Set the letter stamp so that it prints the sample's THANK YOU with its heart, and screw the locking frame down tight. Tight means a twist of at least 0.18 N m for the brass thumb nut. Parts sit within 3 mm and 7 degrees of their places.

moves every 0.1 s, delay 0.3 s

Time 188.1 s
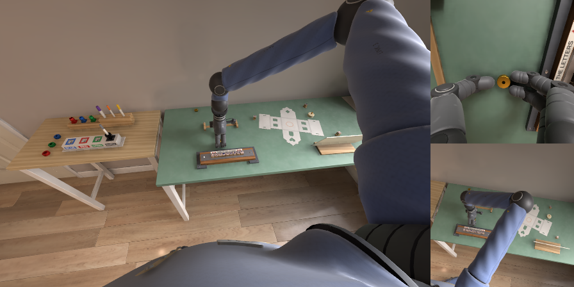C551 R505674395500600501512501401028t500474658i515524660m485524660e594528376

Ri500496501m500496501
Rt500503501i500496501m500496501
Rt500498500i500501500m500496500
Rt500499500i500499500m500499500
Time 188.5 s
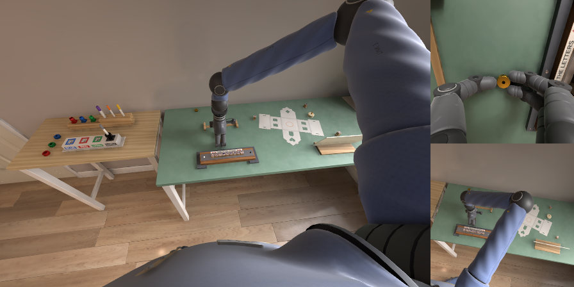C551 R505674395500600501512501401019t500478658i515520660m485519659e594528376

Rt500501499i500498499m500499499
Rt500504499i500497499m500499499
Rt500505498i500496499m500497499
hold
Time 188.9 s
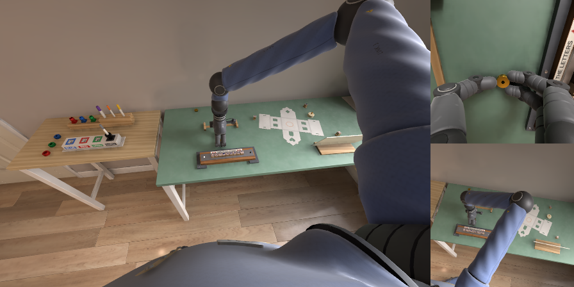C551 R505673395500600500512500401017t500478658i515518660m485516660e594528376

Rt500504498
Ri500496499
hold
hold
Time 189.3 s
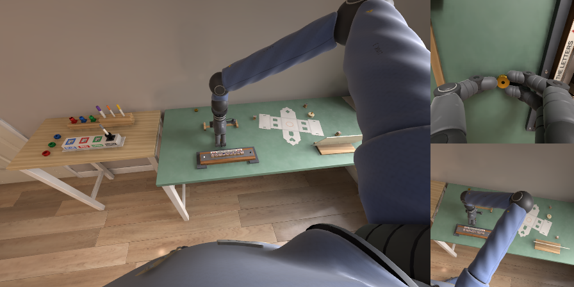C551 R505674395500600500512500401015t500480658i515518660m485516659e594528376

R499497499
R498493498500499500500
R496485493500497500500e502489498
R491477485500493500500e497484498
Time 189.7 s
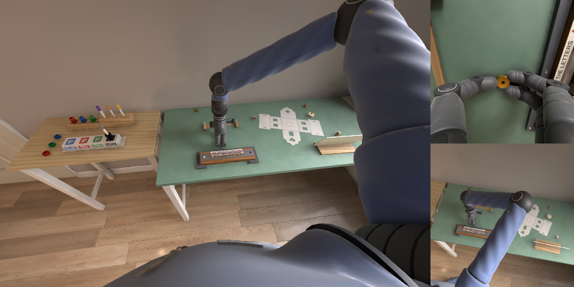C551 R505674395500600500512500401014t500480657i515518660m485516659e594528376

R482473472500486500500e490481499
R474475461500479500500e482482501
R469483454500475500500e474486503
R469491452500475500500e470491504
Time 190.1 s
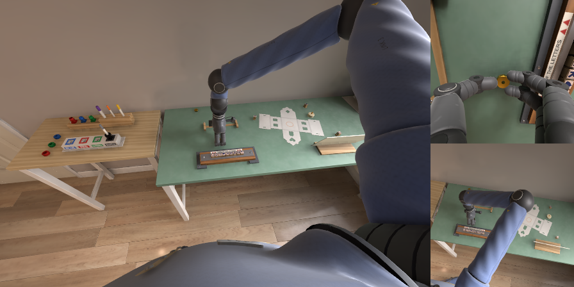C551 R503668391500600500517500401014t500480657i515517660m485516660e593524375

R473499457499478500500e471499505
R479504467499483500500e475503505
R487506480500489500500t500504499i500495497
R494504490500495500500
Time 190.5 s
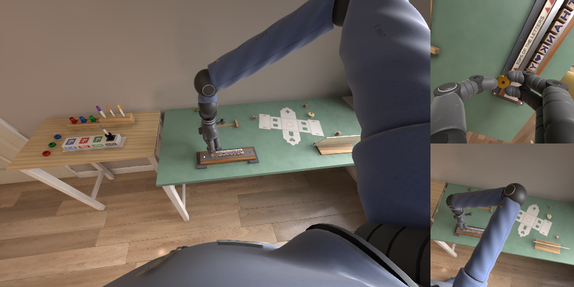C551 R491661373500600501550501413014t500480657i515517660m485516660e582516376

R497501496
hold
R499499499
hold
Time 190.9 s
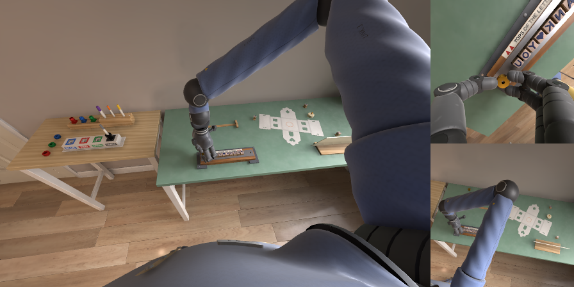C551 R486663363500600501565501424014t500480658i515517660m485516660e574517378

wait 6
R499500497
R499501496
R499502497
R499502499
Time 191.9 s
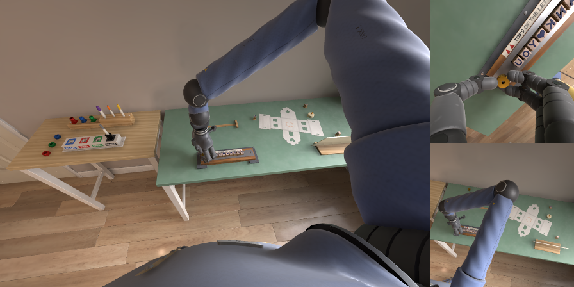C551 R485664363500600500565500424014t500480658i515517660m485516660e574518378

R499502499
R499502499
R499503499
R499498499
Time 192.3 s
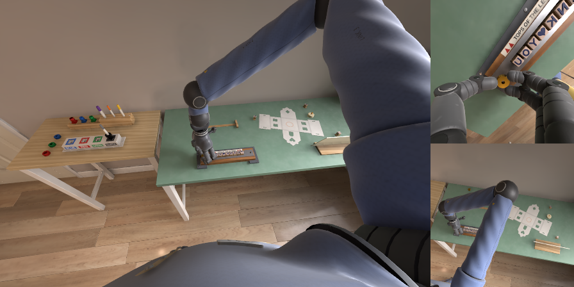C551 R485665362500600500565500424014t500480658i515517660m485516660e573519378

R499496499
hold
hold
hold
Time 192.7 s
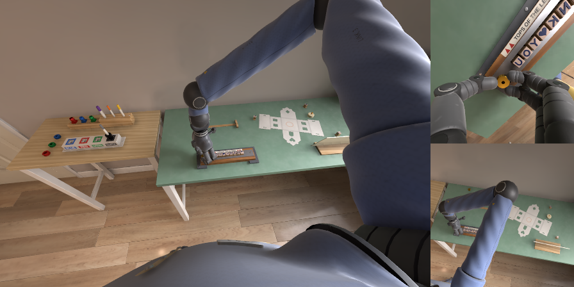C551 R485665362500600500565500424014t500480658i515518660m485515660e573519378

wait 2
R499499500499500500500
hold
R499500500t500503499m500497498
R498500499
hold
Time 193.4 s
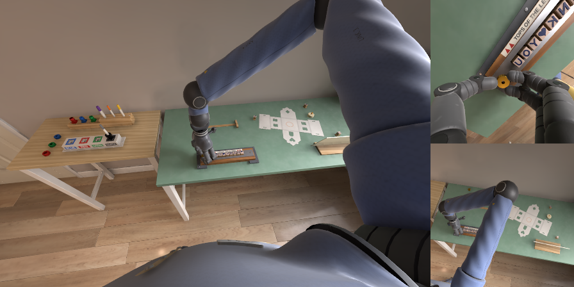C551 R485665362500600500565500424014t500480658i515518660m485515660e573519378

R498499498
hold
R499500497
R500500497
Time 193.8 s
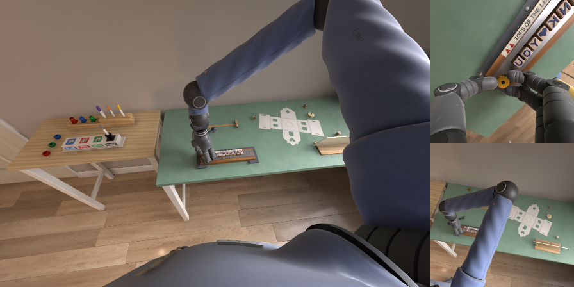C551 R485666362500600499565500424014t500480658i515518660m485515660e573520378

R501500498
hold
R501499499
R501499500
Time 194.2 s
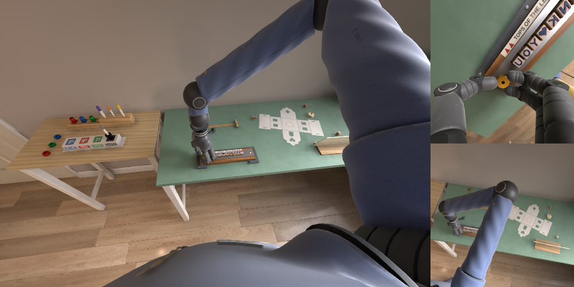C551 R485666362500600500565500424014t500480658i515517660m485515659e573520378

R500500500
R499500500
R499499501
hold
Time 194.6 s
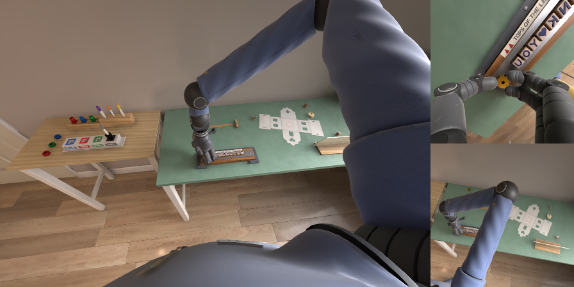C551 R485666362500600499565500424014t500480658i515517660m485515659e574520378

hold
hold
R499500499
R498502498
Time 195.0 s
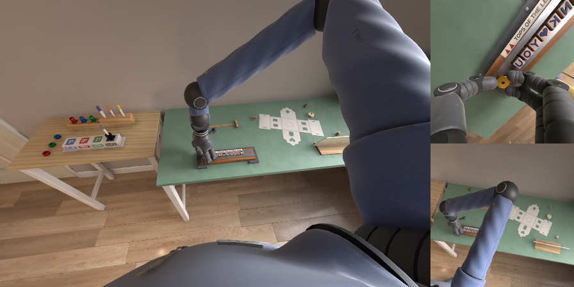C551 R485666363500600499565500424014t500480658i515517660m485515659e574520378

R498503498501499500500
R499499499500500500500
hold
hold
hold
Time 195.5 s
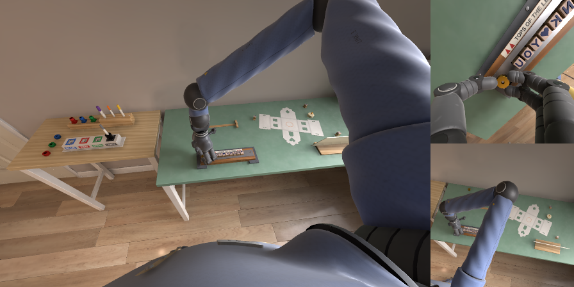C551 R485667362500600500565500424015t500479658i515517659m485515659e573521379

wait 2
Rt500503499i500496498m500498499
Rt500501500i500499500m500499500
Rt500499500i500501500m500501500
Rt500498500i500502500m500502500
Rt500498500i500502500m500502500
hold
R500499499500503500500t500506500i500496500m500496500
R500499500501520500500
R499499501501538499500t500501500
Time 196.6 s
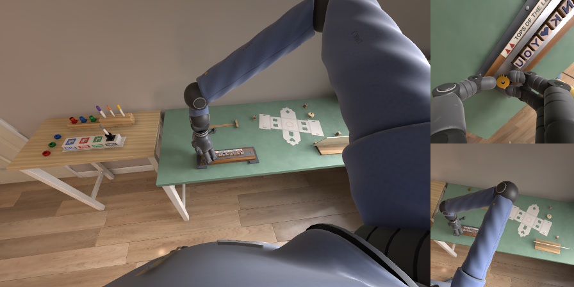C551 R485667362500600499565500424019t500477658i515519660m485517659e574521378

R500500501500546499500t500504498i500498499m500498499e508514502
R500500501500549500500t500509494i500493496m500493496
R500499500500549500500t500514492i500489494m500489494e507512500
R500499499500548499500t500514492i500488494m500488494
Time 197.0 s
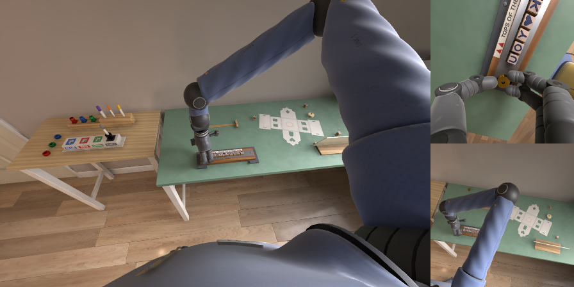C551 R485667363500600500532500405015t500479659i515518660m485516660e575524379

R500498498501548499500t500509495i500492496m500492496
R500498498501548500500t500502499i500498499m500498499e509513501
R500499498500545500500t500498500i500501500m500502500
R499499499500515500500t500497500i500503500m500503500
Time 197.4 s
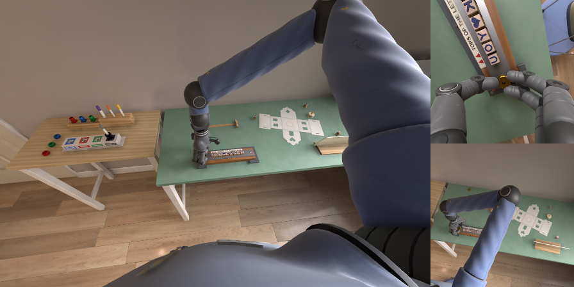C551 R486666363500600500459500409012t500482658i515517659m485514659e578528379

R499499499500478500500m500503500e497495499
R499499499500458500500m500502500
R498499499500452500500e495488499
R498498500500451500500
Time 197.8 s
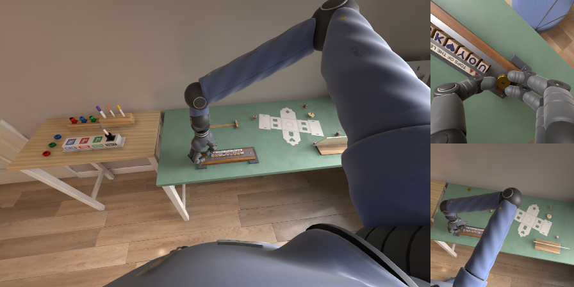C551 R485667363500600500428500430017t500479658i515520660m485517660e580533379

R499499500500452500500i500499500
R499499500500452500500i500499500e495488499
R499498499500451500500
R498498498500452500500
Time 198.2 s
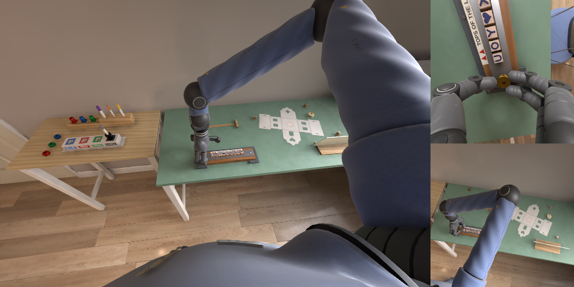C551 R485667363500600500492500400019t500478658i515521660m485518660e577527379

R498499499500461500500t500505501i500501500m500500501e496492499
R500499500500497500500
R500499499500532500500e508508501
R501499499500546500500t500502498i500497499m500496498
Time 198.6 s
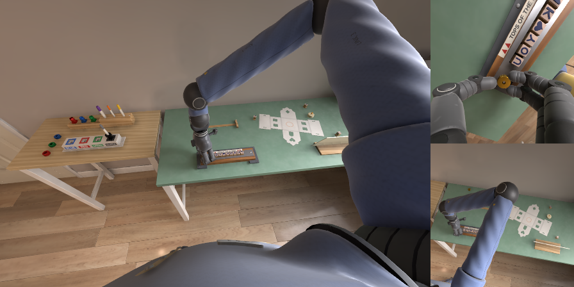C551 R485667363500600500560500420019t500478658i515520660m485519660e574522379

R501499499500548500500t500507495i500492497m500492496
R500499499500549500500t500512492i500488495m500488494e509514501
R500499498500549500500t500513492i500489495m500489494
R500499498501548499500t500510494i500491496m500492496
